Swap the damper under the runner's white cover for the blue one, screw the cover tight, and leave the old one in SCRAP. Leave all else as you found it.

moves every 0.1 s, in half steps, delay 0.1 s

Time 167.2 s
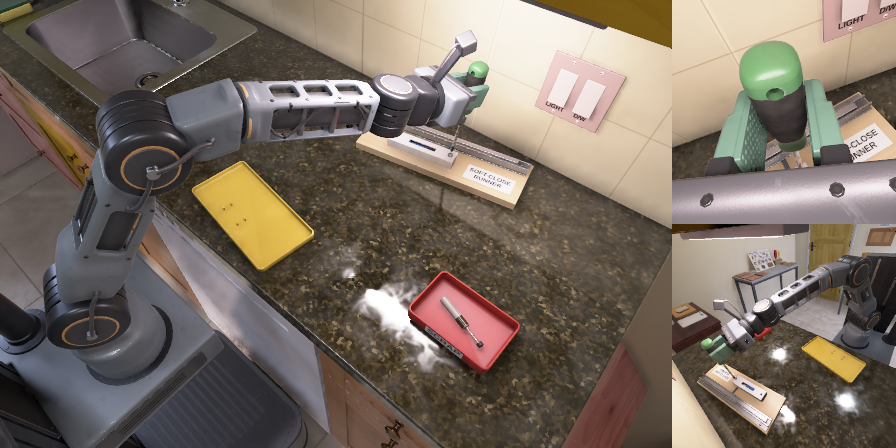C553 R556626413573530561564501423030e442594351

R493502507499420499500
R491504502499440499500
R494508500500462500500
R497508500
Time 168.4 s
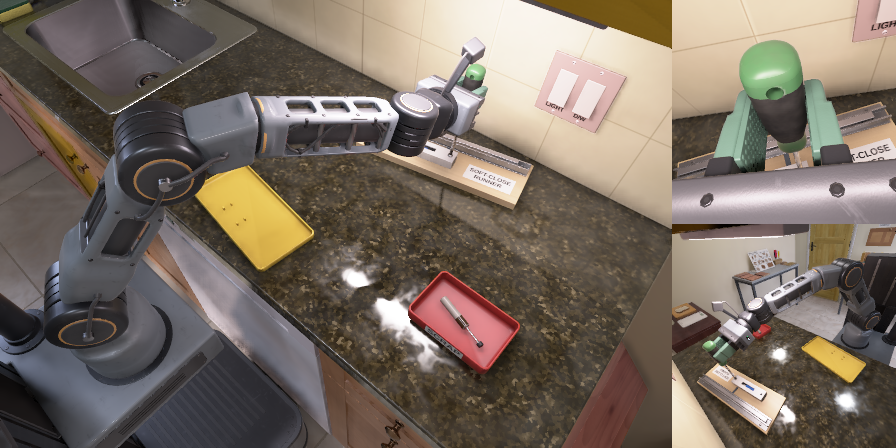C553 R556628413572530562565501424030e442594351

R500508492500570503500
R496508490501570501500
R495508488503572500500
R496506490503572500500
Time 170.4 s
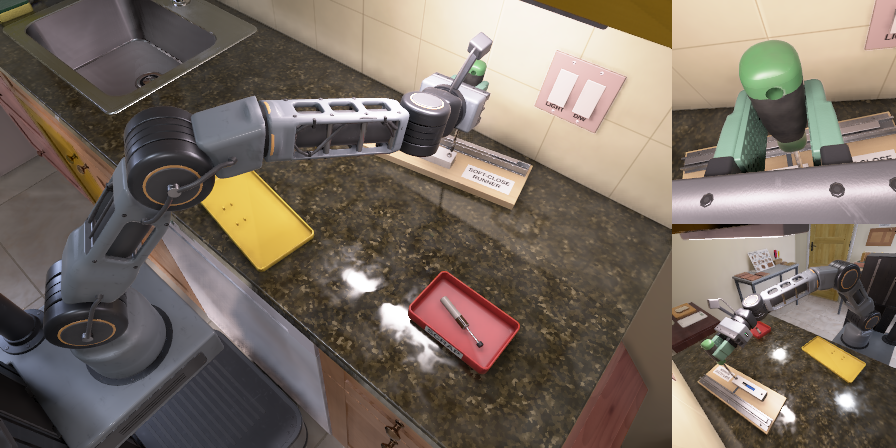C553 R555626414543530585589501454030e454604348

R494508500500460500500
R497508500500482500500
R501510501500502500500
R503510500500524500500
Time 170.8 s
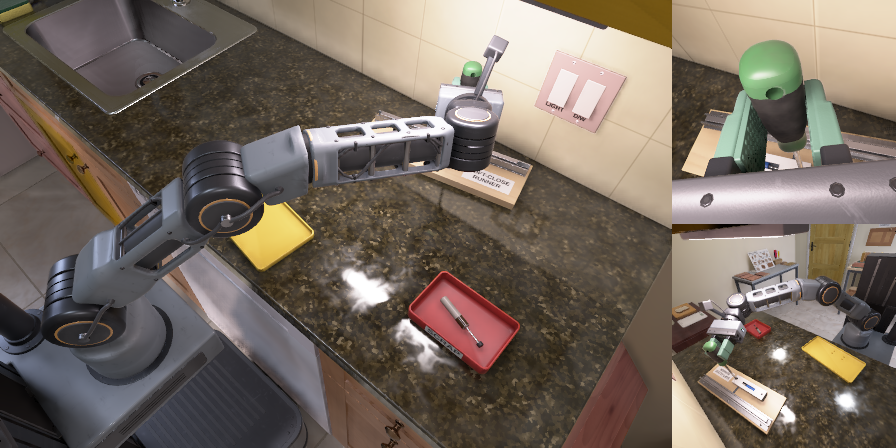C553 R554627414521530593597501477030e460610348

R506512497500544500500
R506512495500558503500
R506512492498568504500
R506514492498572507500
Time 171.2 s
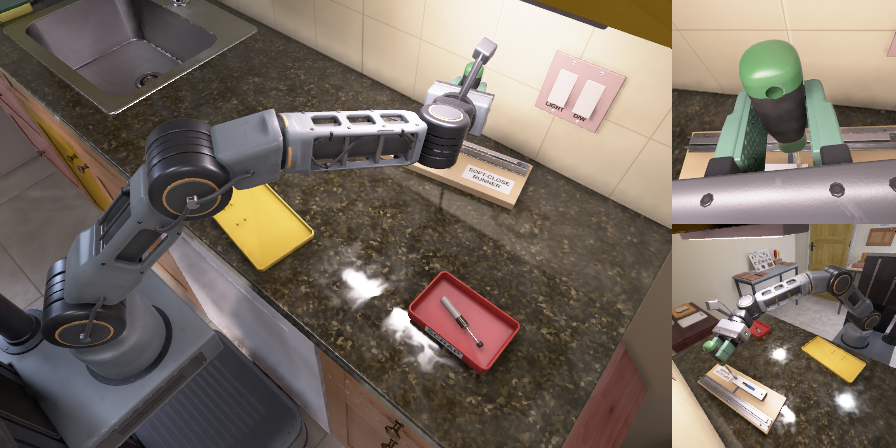C553 R555627414547529583587500451030e451600348

R506514492498572510500
R505514493500572508500
R502512493501572504500
R498512491504572502500
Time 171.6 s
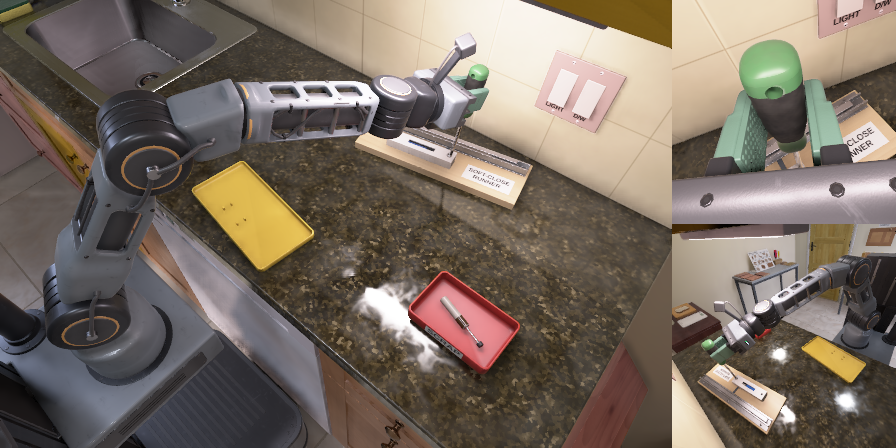C553 R557627412583531547549500413030e440594353

R495512491506572500500
R496512493504570502500
R497510494504570502500
R496510496506564500500
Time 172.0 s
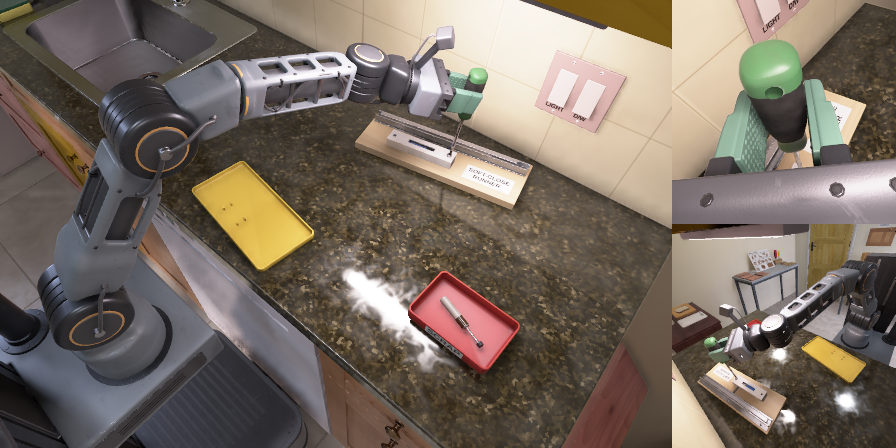C553 R556627409595530497498499400030e440597362

R497508497506556500500
R497506497503540500500
R497504500503518500500
hold
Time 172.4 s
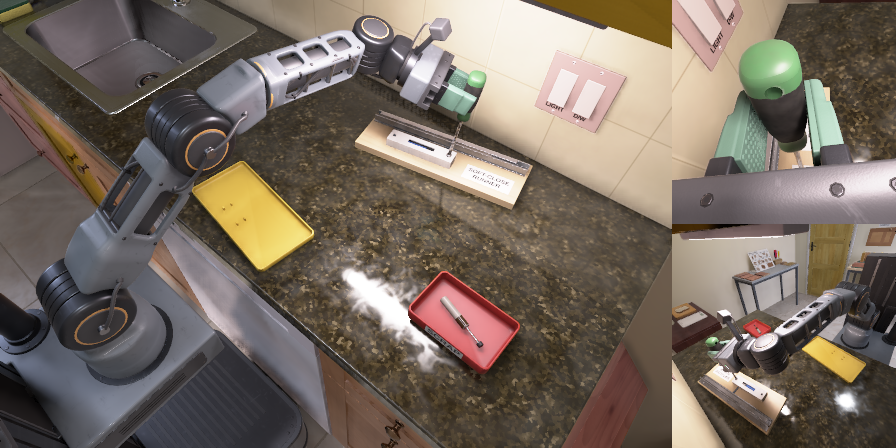C553 R555628408586530459457500410030e447611374

hold
hold
R501498501503492500500
R501492501503482500500
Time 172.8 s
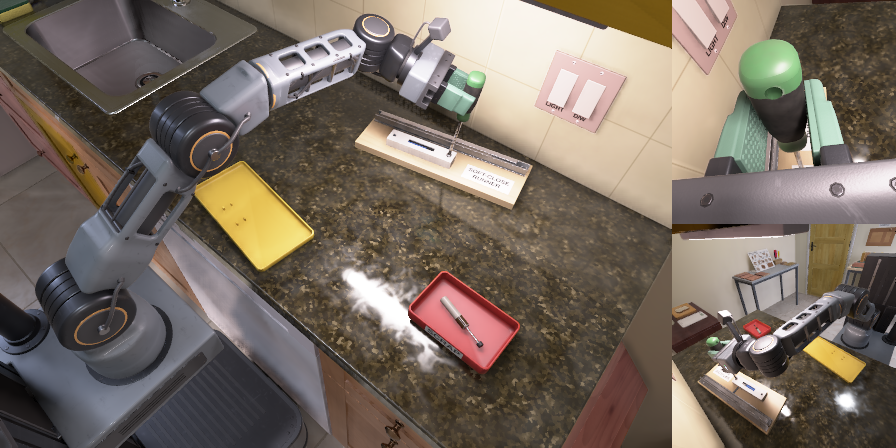C553 R555628408586530459457500410030e447611374

R504488504501462499500
R504488507499440499500
R504494510499422499500
R502498514500410500500
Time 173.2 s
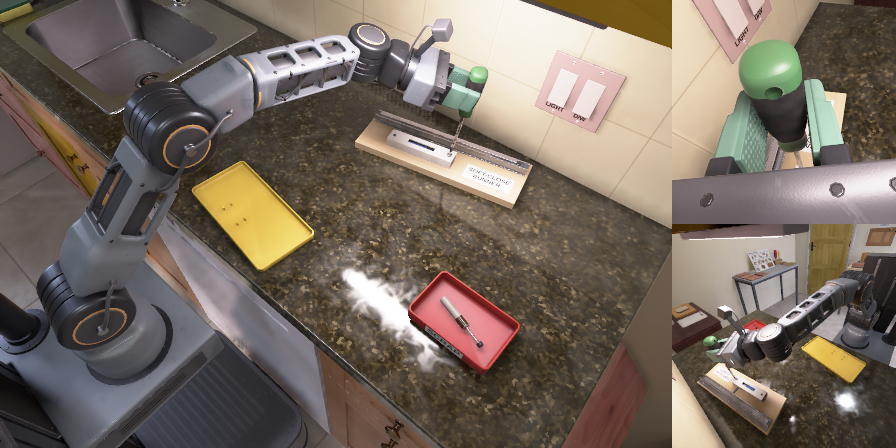C553 R556626409594530485484501401030e442600366

R498502515499404501500
R494500514497402500500
R492500512499402499500
R491500511500404497500
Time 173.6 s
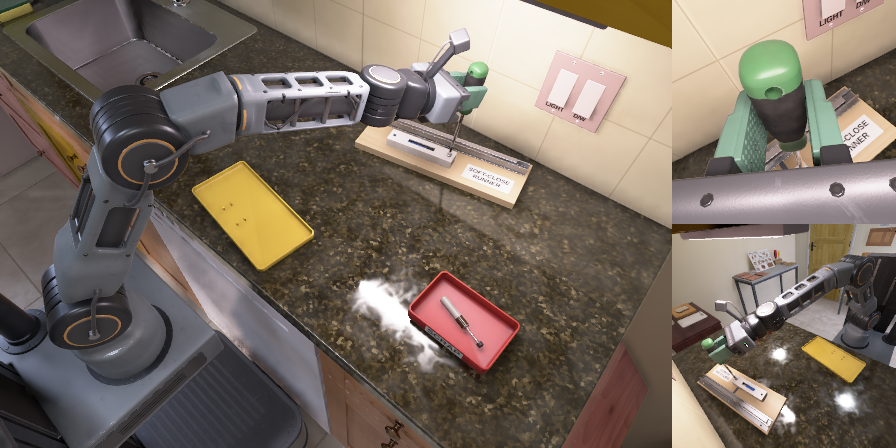C553 R556626413581531550552501415030e440593352

R491502508499412499500
R491502505499424499500
R491506502499444499500
R496508501500466500500
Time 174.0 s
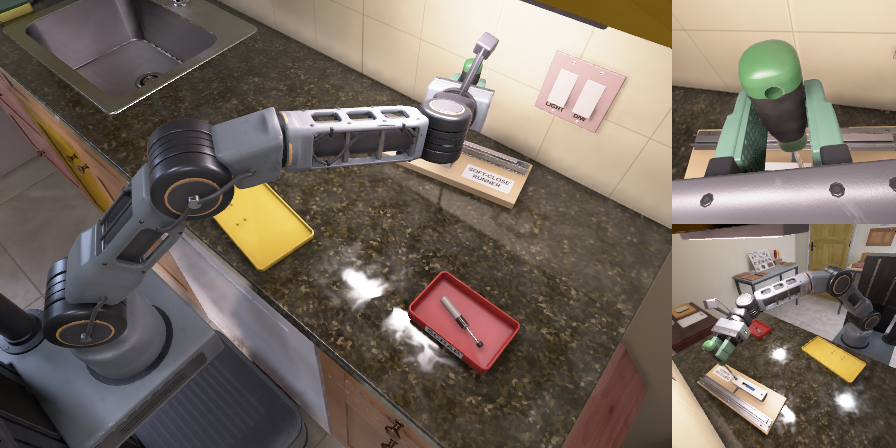C553 R554626415529531591595501469030e458607348

R499508501500490500500
R501512499500508500500
R504508496500530500500
R509508495500550500500
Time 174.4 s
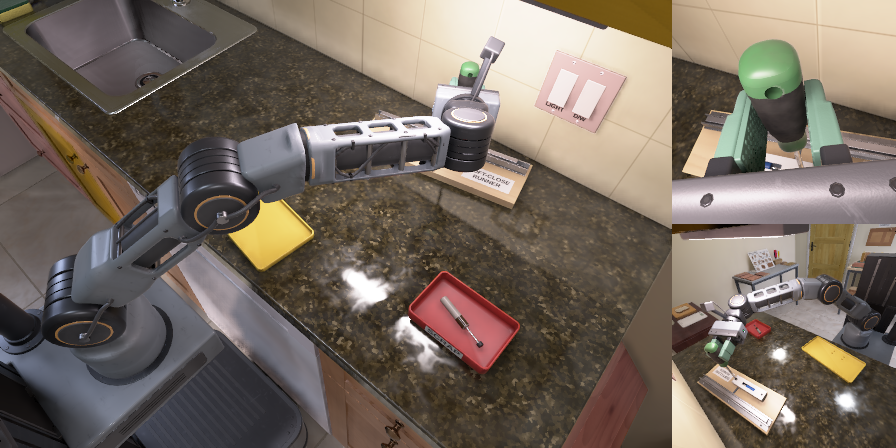C553 R553628415523530593597501475030e459609348

R507508493499562501500
R508508490497568505500
R509510492495570507500
R509510492495572507500
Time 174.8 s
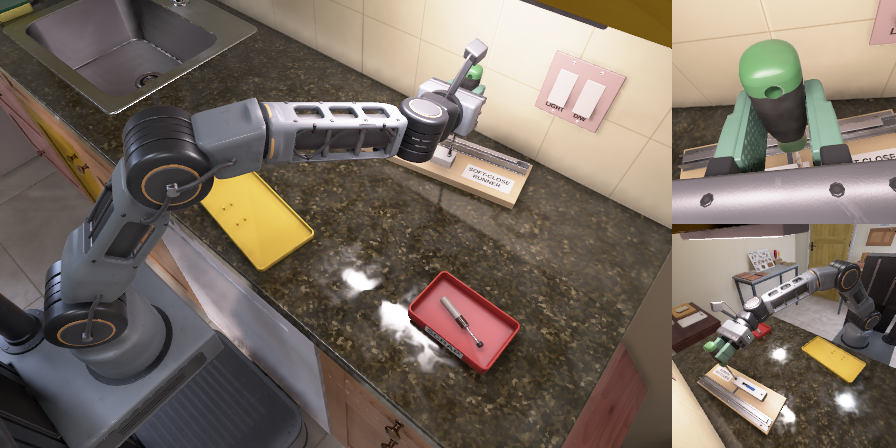C553 R555628413565530570573501431030e443595350

R503508489498568504500
R496504487503562500500
R493504490503540497500
hold
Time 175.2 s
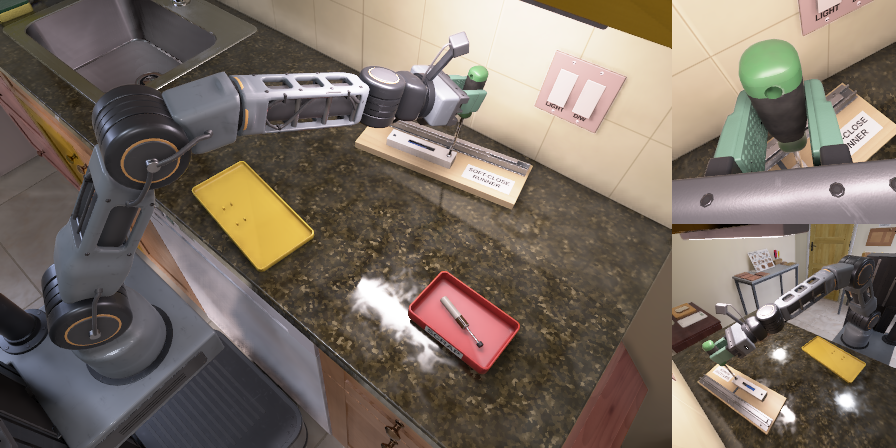C553 R556628412588531535536500407030e439593355

hold
hold
R499504499500522503500
R497506494501542501500
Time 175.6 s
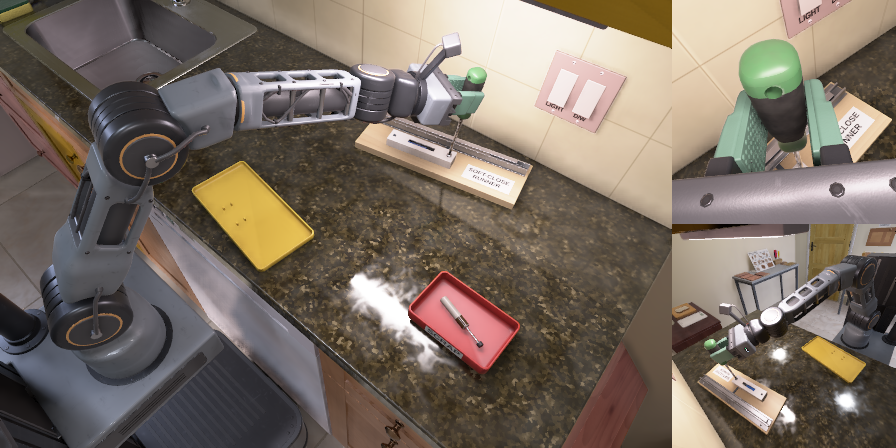C553 R556628411591530529531501405030e438593355

R497506494501548501500
R499506493503550503500
R499506496503550503500
R497506497501550501500
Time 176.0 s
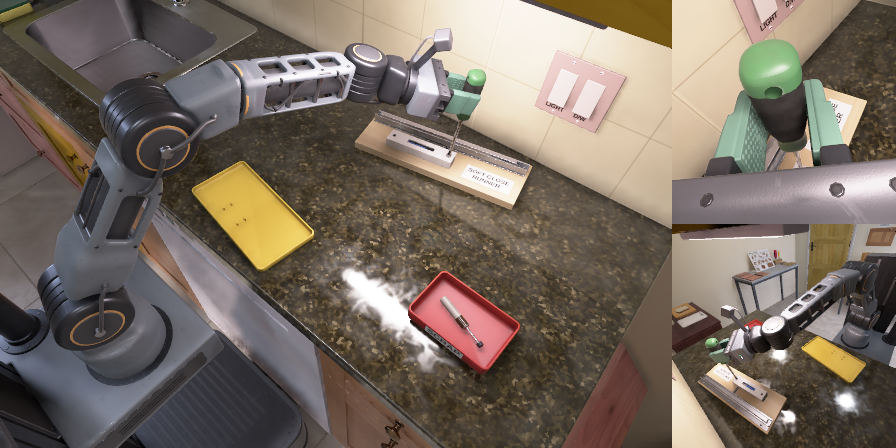C553 R556628409595530497496501400030e440597362

R497504497501550501500
R497504497503546500500
R499504499503528500500
hold
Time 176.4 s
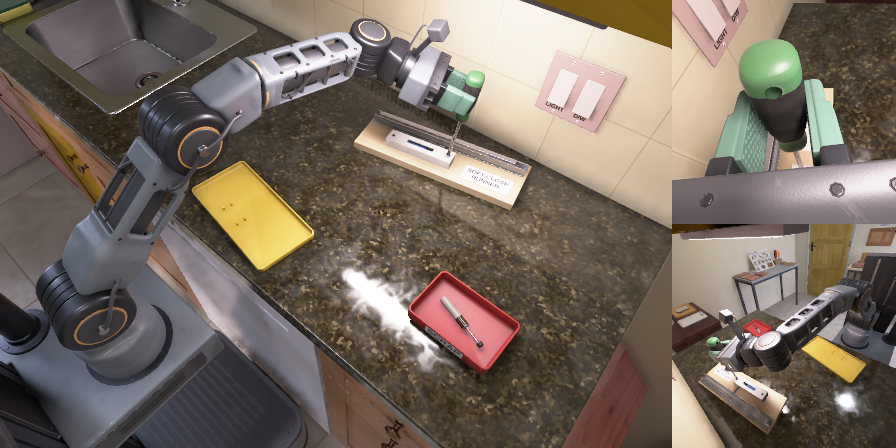C553 R555628408587530460458500409030e447610373

hold
hold
R501498501503492500500
R504492502503482500500
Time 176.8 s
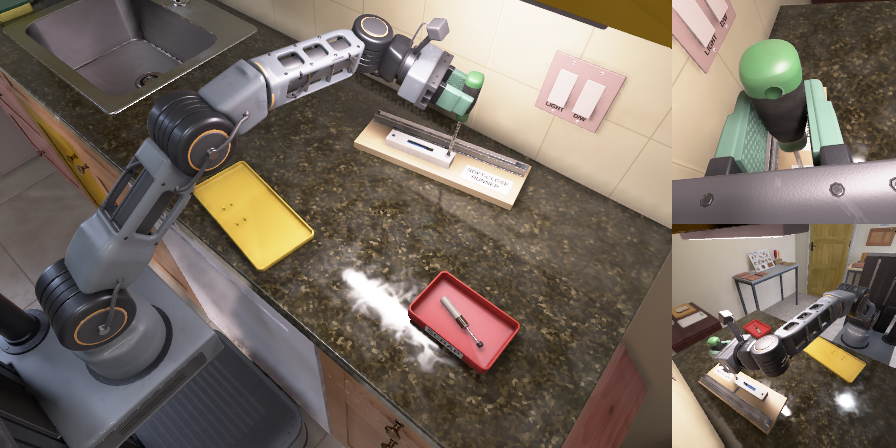C553 R555628408586530459458500409030e446609373

R505488503501462499500
R505488509500440497500
R505492512500420500500
R505498514499408501500
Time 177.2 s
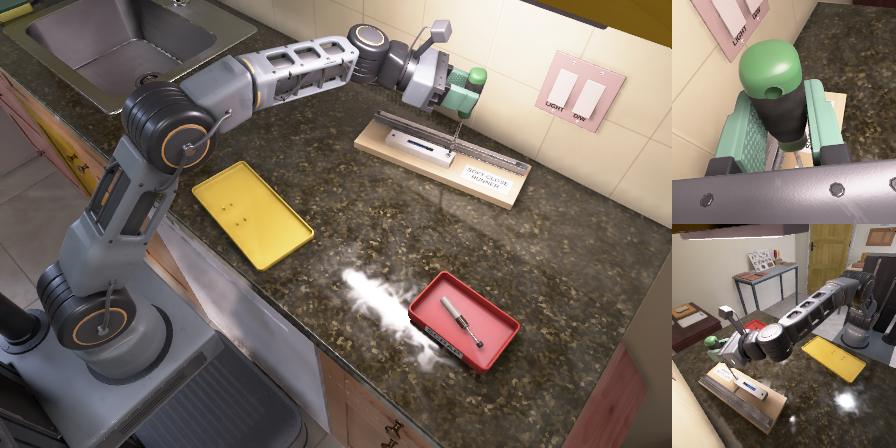C553 R556626409594530485484501401030e442600365

R501500516500404500500
R496500517500404500500
R495500515499402499500
R494498514500402497500
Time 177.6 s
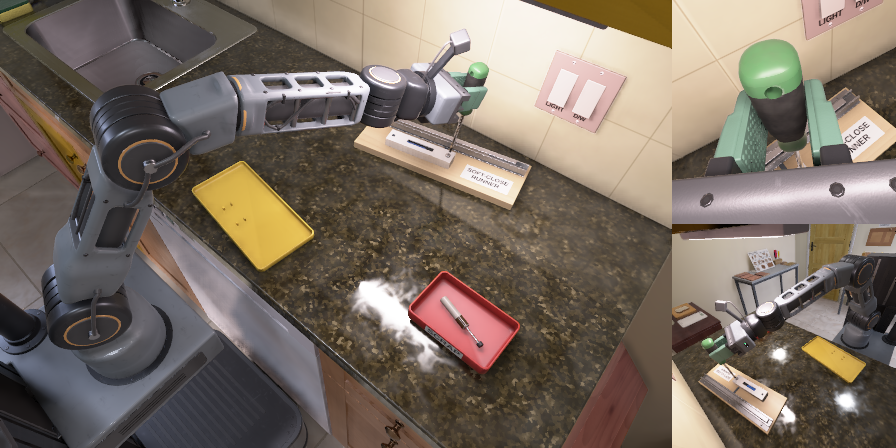C553 R556626412581531549552501414030e440593352

R491500508499412499500
R490502507499424499500
R493504504499444499500
R496508501500466500500
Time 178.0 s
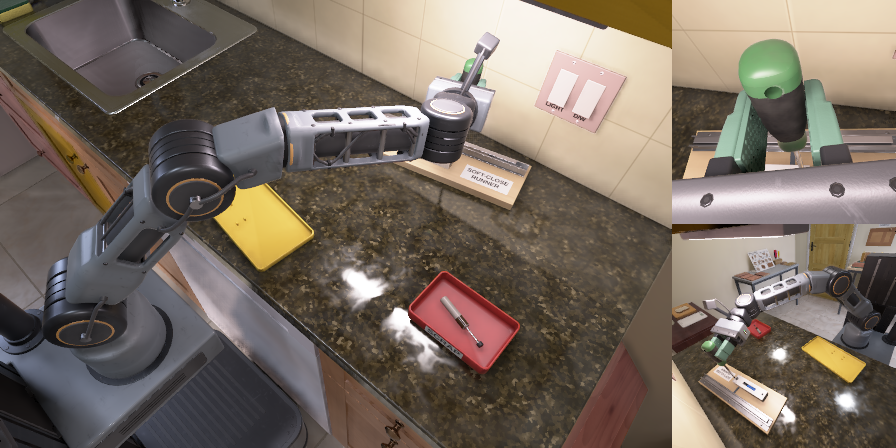C553 R554626415534531589593501464030e455605348

R499508501501488499500
R501510499501508499500
R506512497500530500500
R507514496499550501500
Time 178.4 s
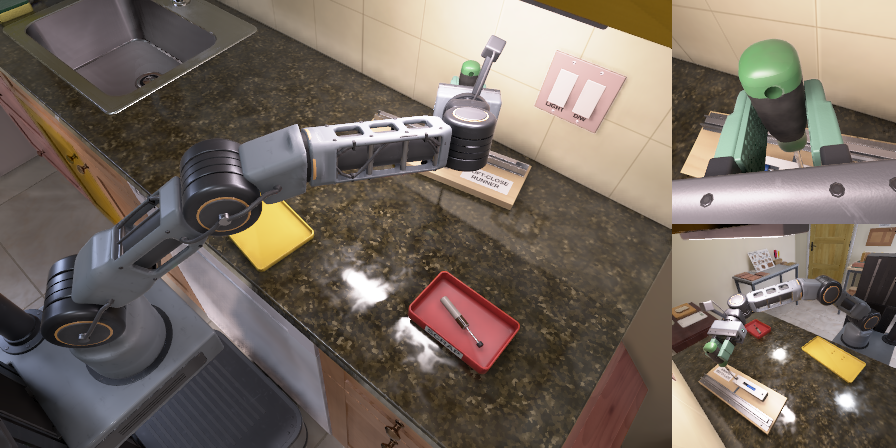C553 R553627415523529593597501475030e460609348

R507514493497564503500
R506514492497570505500
R506516492497570508500
R506516492497570511500
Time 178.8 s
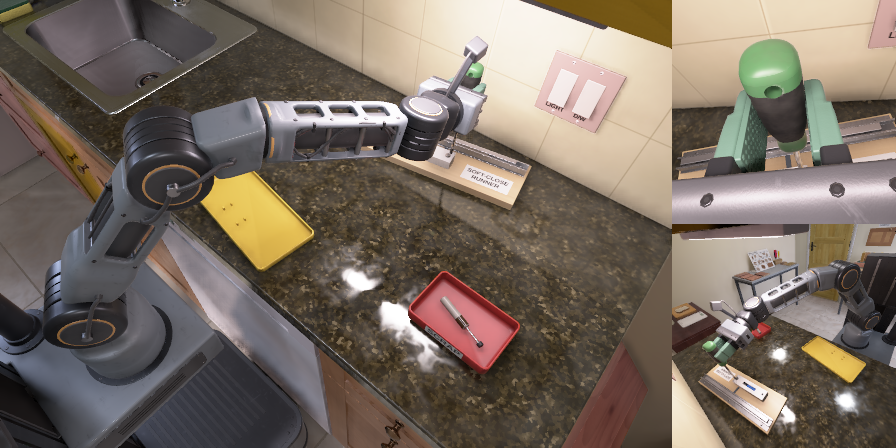C553 R555627413566530569573500431030e443595350

R502514490500570506500
R496512490503564500500
R493510493504540499500
hold
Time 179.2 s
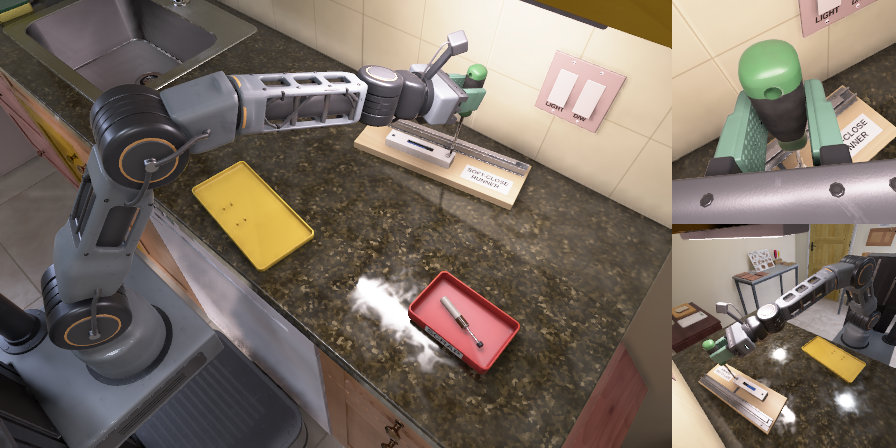C553 R556627412589531535536500407030e439593355

hold
hold
R500512497500522503500
R500512494500542503500
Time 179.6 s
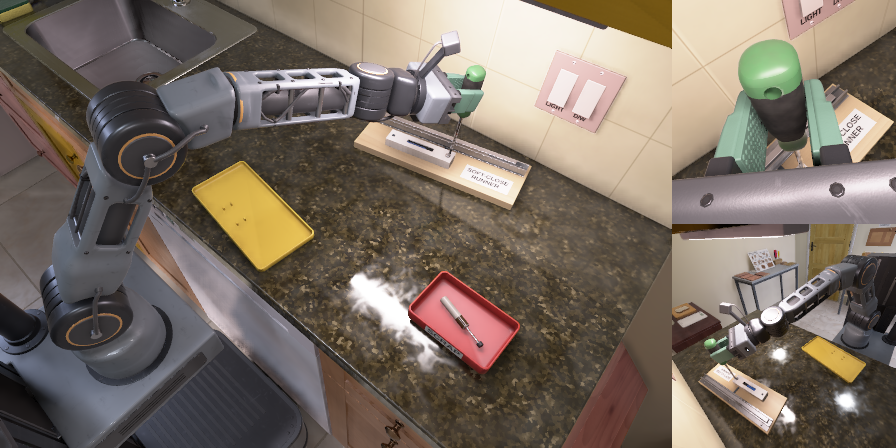C553 R555627411591529528529501404030e438593357

R499512493500550503500
R499512493501550504500
R497512494501550504500
R497512494501550501500
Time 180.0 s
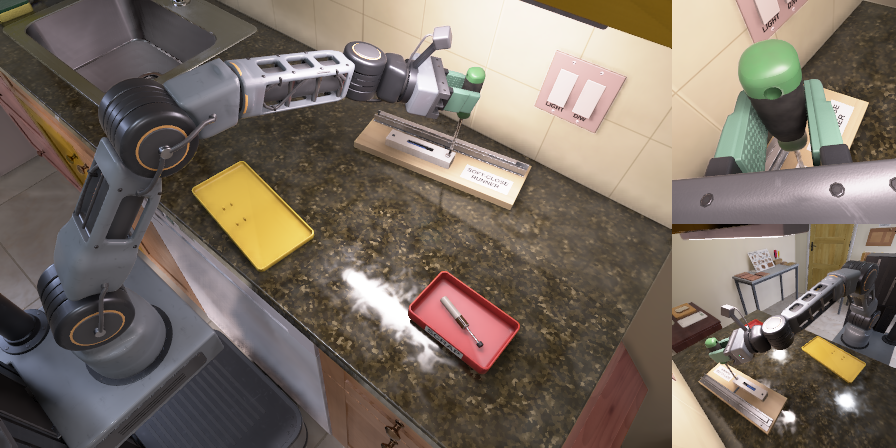C553 R555627410595530493492501400030e441599365

R497510494501552501500
R497510494503548503500
R497510497501530501500
hold
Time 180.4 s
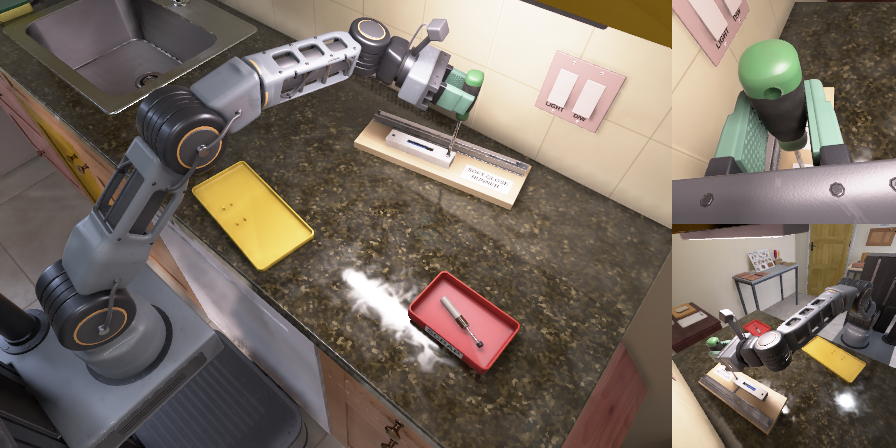C553 R555627408587531461459500409030e447610373

hold
hold
R501498501500492500500
R503492503500482500500
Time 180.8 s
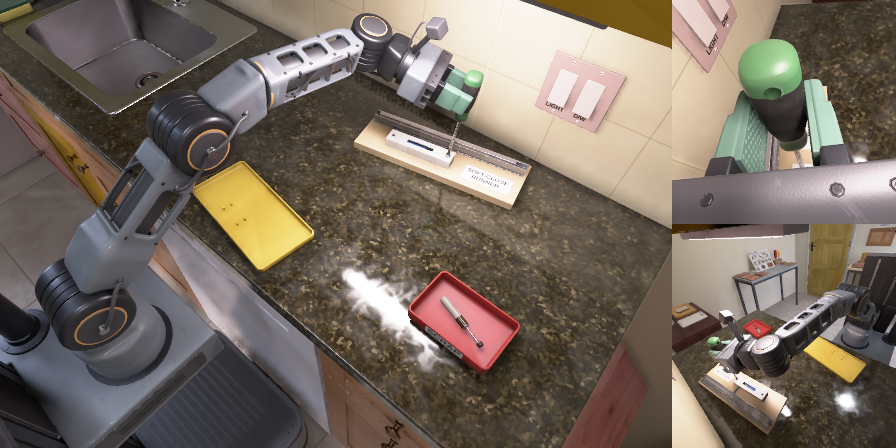C553 R554627408586530459457500410030e447610374

R503488503501462499500
R503490506500440500500
R502494509500422500500
R504498513500410500500
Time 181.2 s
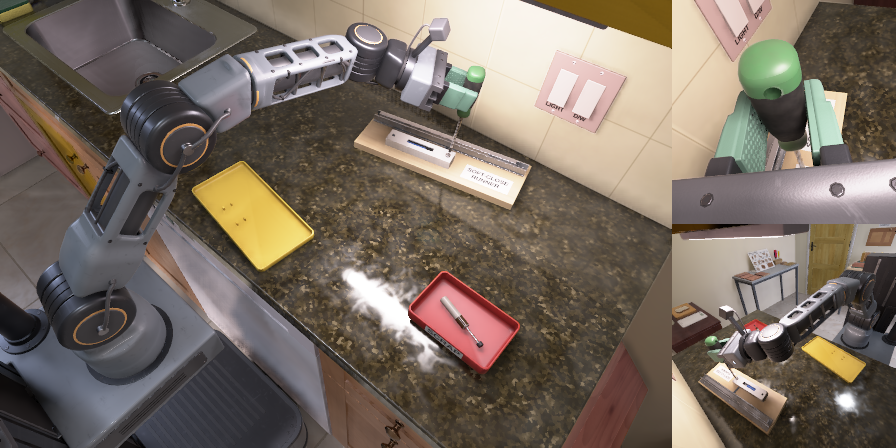C553 R555626409594530485484501401030e441599365

R499500514499404501500
R495500512497402500500
R492502512499402499500
R491500511500404497500
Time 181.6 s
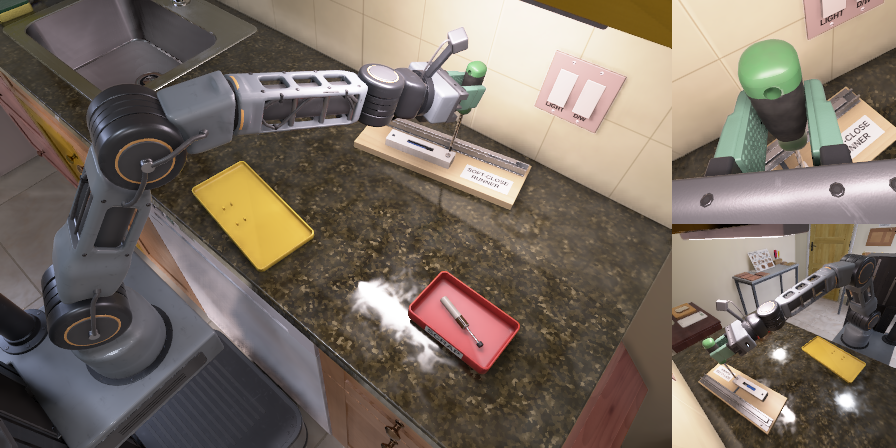C553 R555626413576531557560501420030e442594350

R491500508499412499500
R491502505499424499500
R493506501500444500500
R497508500500466500500
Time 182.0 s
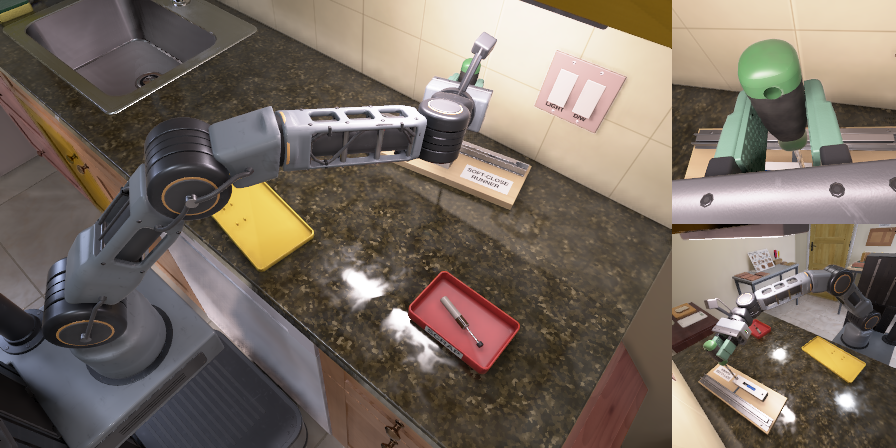C553 R553626415534531589593501464030e454603348

R500508500500490500500
R501510499501508499500
R503510497500530500500
R507512496499550501500
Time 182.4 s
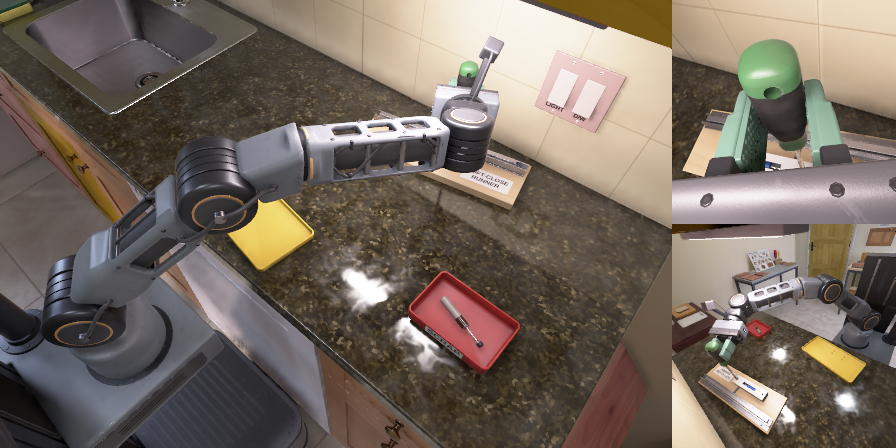C553 R552627414523529593597501475030e459608348

R509512495497562503500
R507512493497570505500
R509514492497572508500
R507516493495572510500
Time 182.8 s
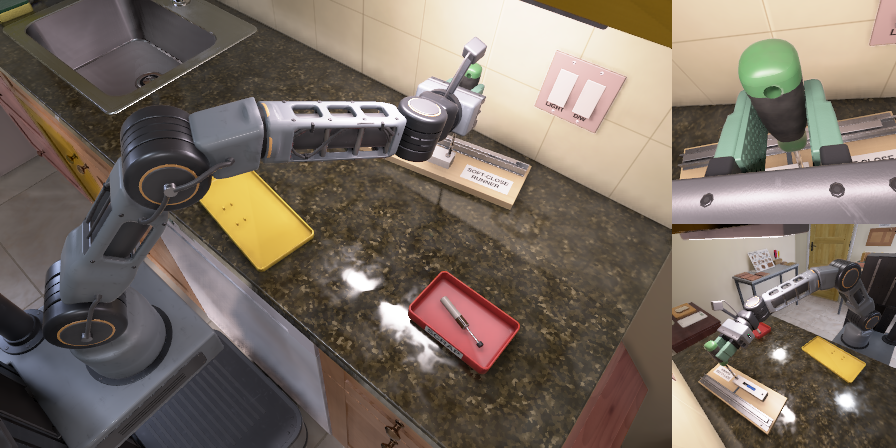C553 R554627413561530574577500436030e445596349

R503508492498568504500
R495506488503562497500
R495502491504540496500
R496504496
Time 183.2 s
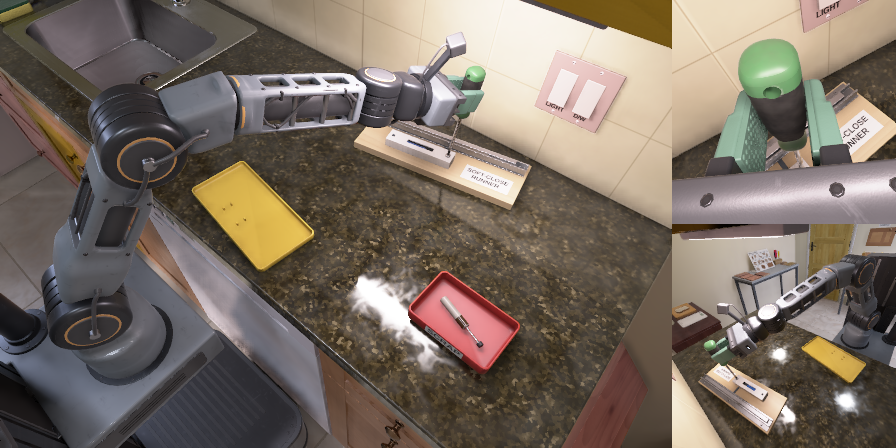C553 R555628411588531535537500407030e438593354

R499504499
hold
R500504500500502503500
R500504497501520501500
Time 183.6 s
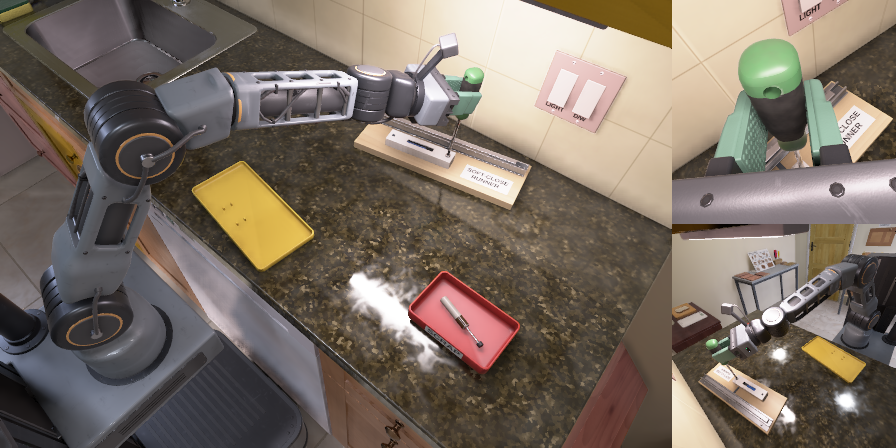C553 R555628411591530530531501405030e438593355

R499504496501540501500
R499504496499548501500
R499504496501550501500
R497504494503550500500
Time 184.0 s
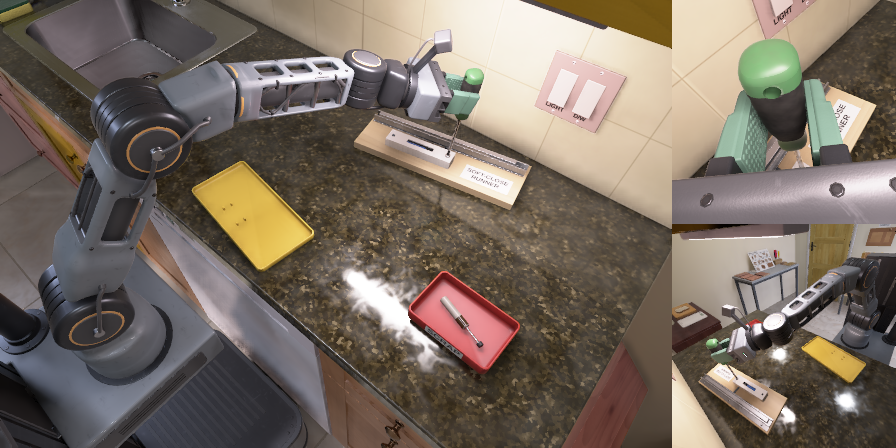C553 R555628410595530502502500400030e439596362

R497504494503550500500
R499504496503550500500
R497502497503548500500
R497502497503532500500
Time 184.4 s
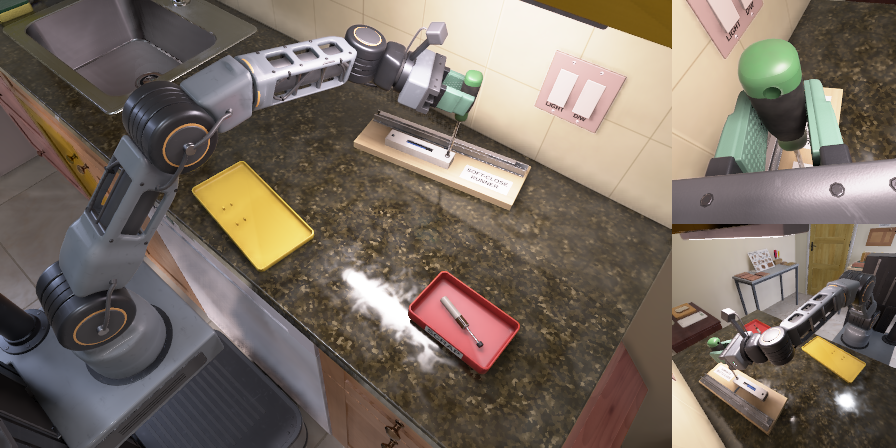C553 R554628408589530467465500406030e445607372

hold
hold
hold
R501496501501492499500
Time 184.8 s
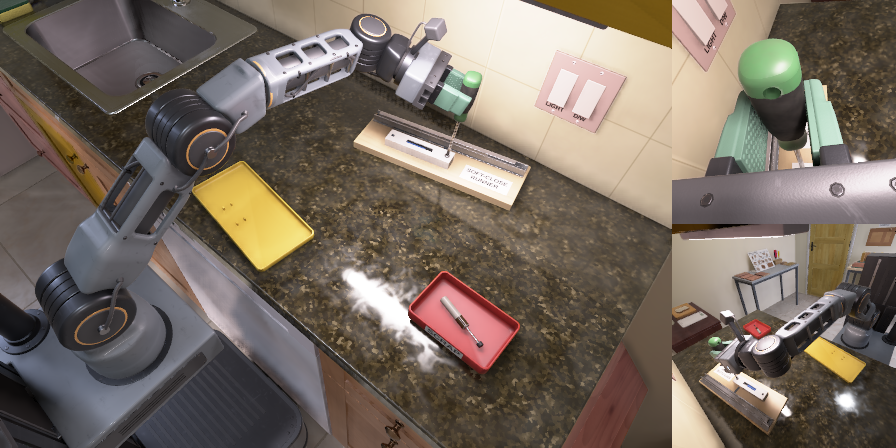C553 R554628408586530459457500410030e447609374

R503492503501482499500
R504488504501460499500
R504488507500440500500
R502492509500422500500
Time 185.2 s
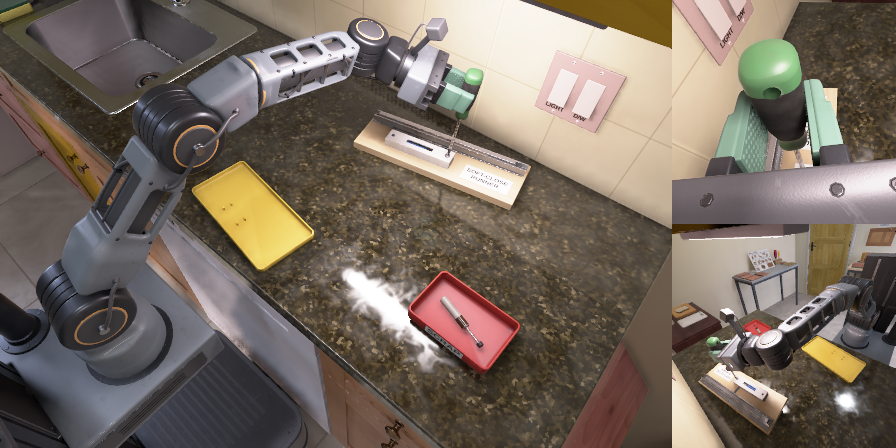C553 R555626409593530479478501402030e441599365

R504498513499408501500
R499500514499404501500
R495500512500404500500
R491502511499404499500
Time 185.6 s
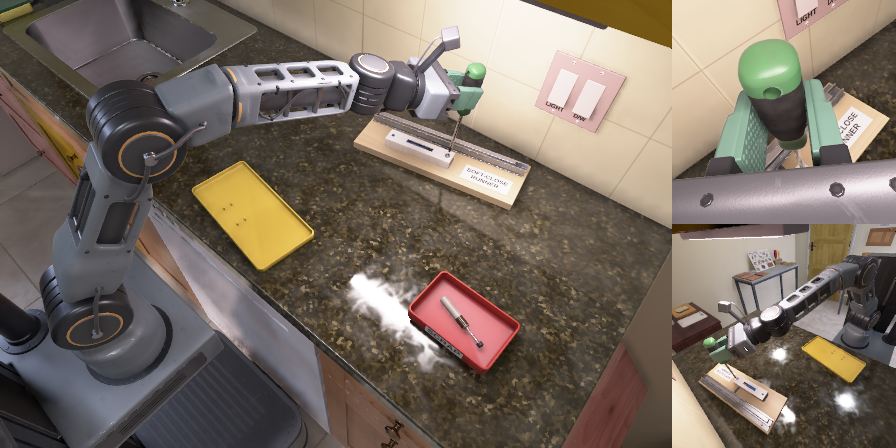C553 R555626412585531542544501410030e439592352

R491498508500404497500
R490500507499410499500
R490502504499422499500
R493506501500444500500
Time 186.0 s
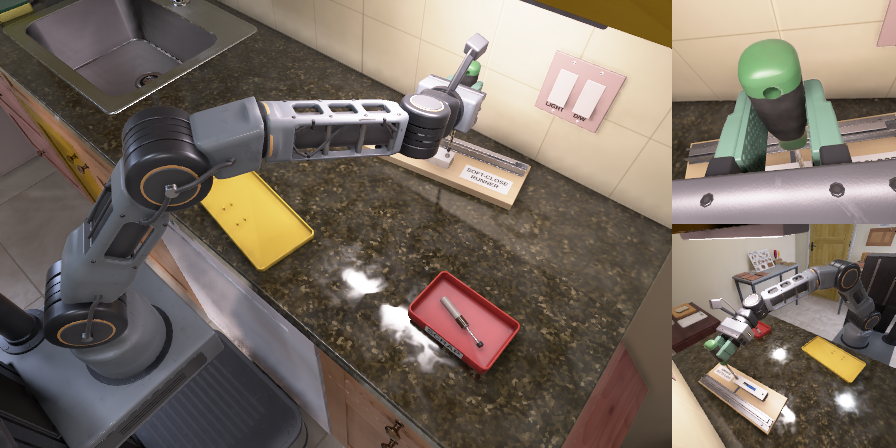C553 R552626414539531587591501458030e454603348

R496508498500468500500
R500508500501490499500
R503510500501508499500
R504508499500530500500
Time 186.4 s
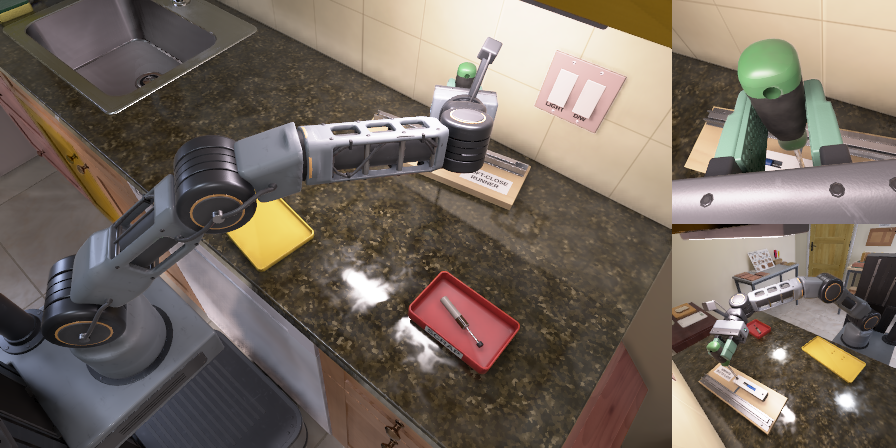C553 R552628414521530593597501478030e459608348

R507508496500550500500
R507508493499562501500
R509508492497568505500
R510510493497568508500
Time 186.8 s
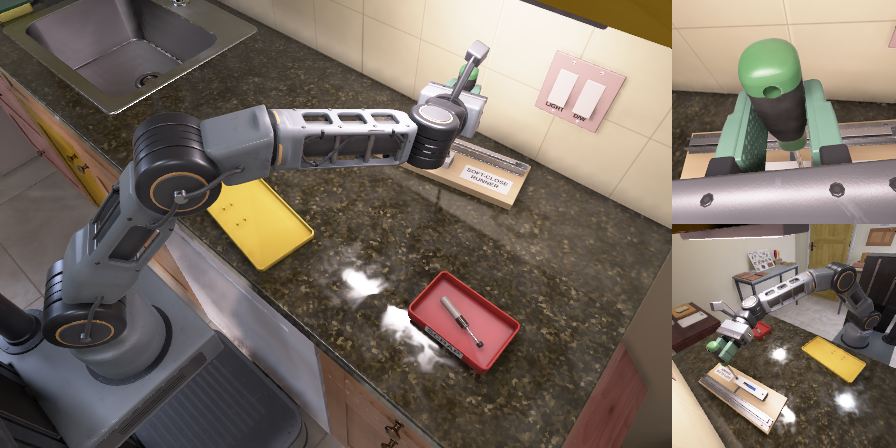C553 R553628413556529578581500442029e445596349

R509512492495564510500
R503508492498562507500
R496506490501562499500
R491504490502548496500
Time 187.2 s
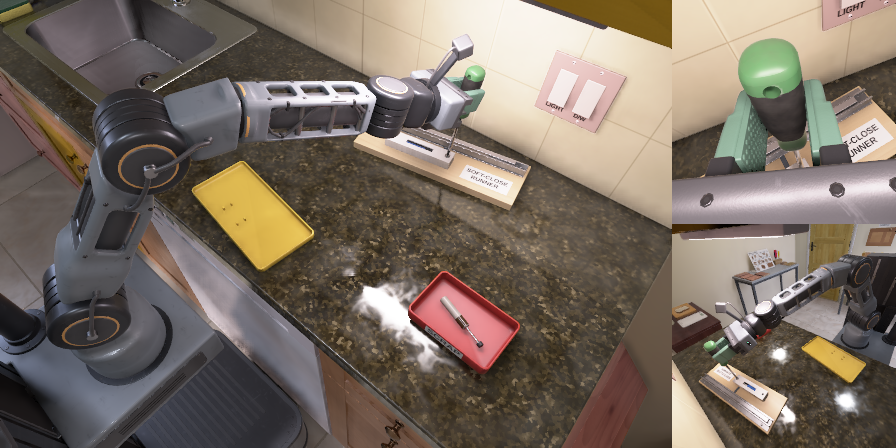C553 R555628412584533543545501411029e438593354

R492504494503522497500
hold
hold
R499504499500504503500
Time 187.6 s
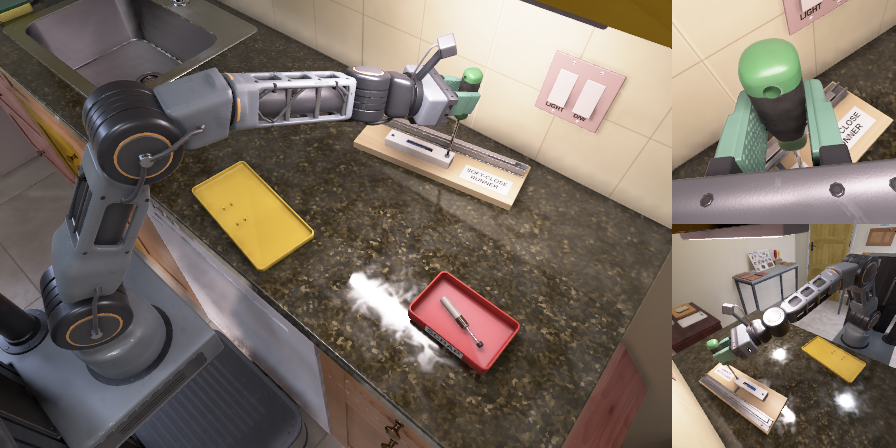C553 R554628411591529530531500405029e437592355

R499504496501522501500
R497506494501542501500
R499506496500550503500
R499506496503550503500
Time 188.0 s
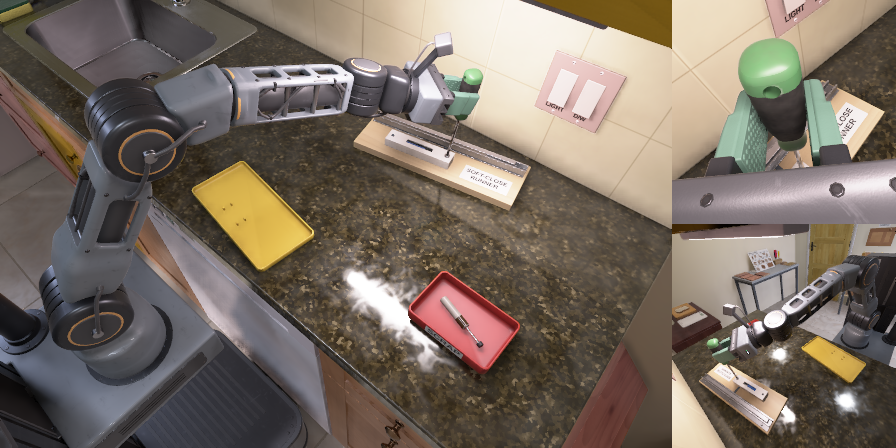C553 R554628410595529511511500401029e438595360

R497506494503552503500
R497506494503552503500
R499504496504552502500
R497504494503550500500
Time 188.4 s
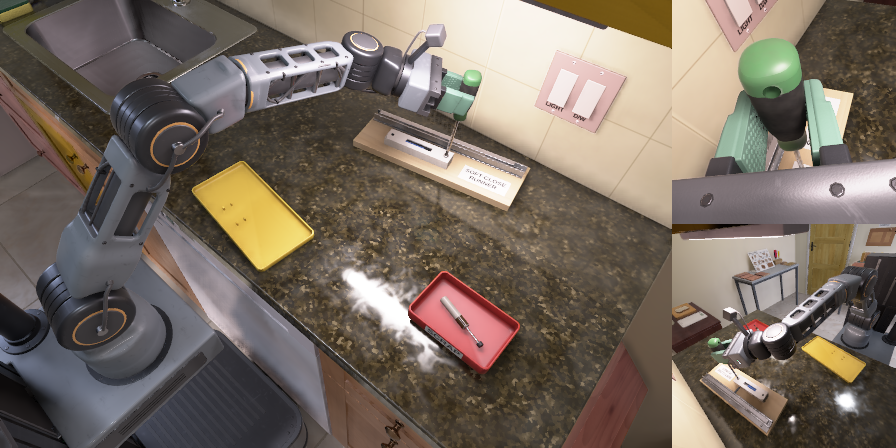C553 R554628409593530480479500402029e441600367

R497504494501532501500
hold
R500504497
R501504499499504501500
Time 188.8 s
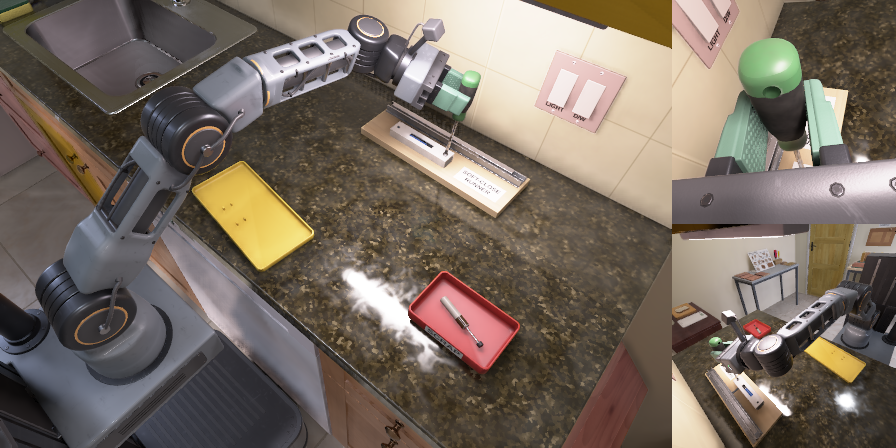C553 R553628408587530461458501409029e446608373

hold
hold
R497504500497504497500
R491504502496504493500
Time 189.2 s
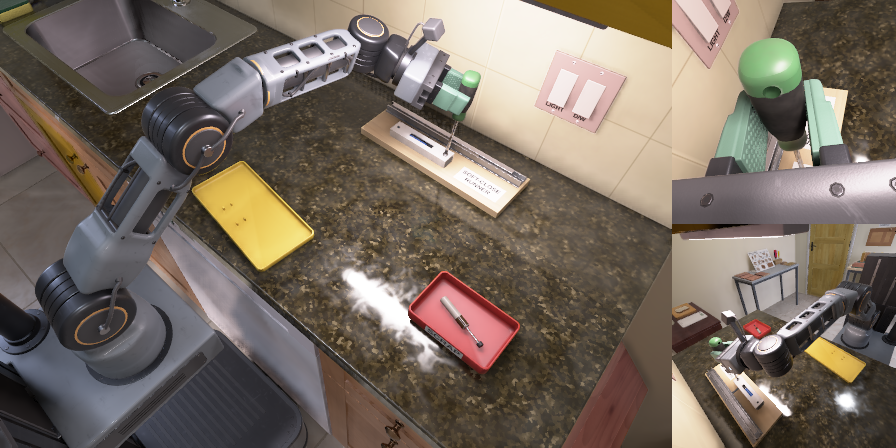C553 R553628408587530460458501409029e445608373

R490506504496506493500
R491506502496508493500
R496506501497512497500
R499508499500518500500
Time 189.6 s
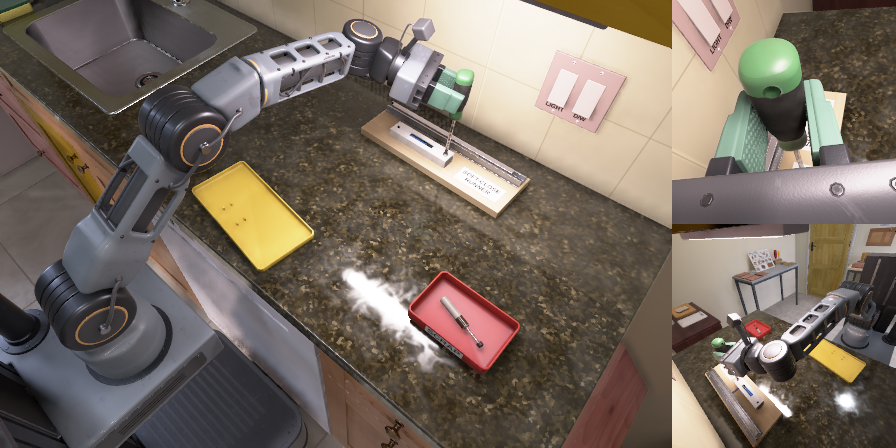C553 R551628409588524458456501410029e445608374

R500508497500522500500
R500508497500524500500
R500508497500524500500
R500508497500520500500
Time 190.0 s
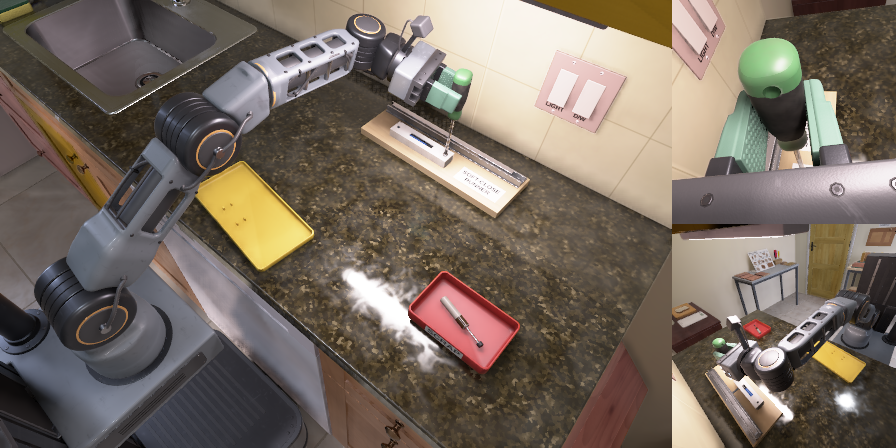C553 R551628409581523447445501416029e448615378

R500510497
R500510497500508500500
hold
hold
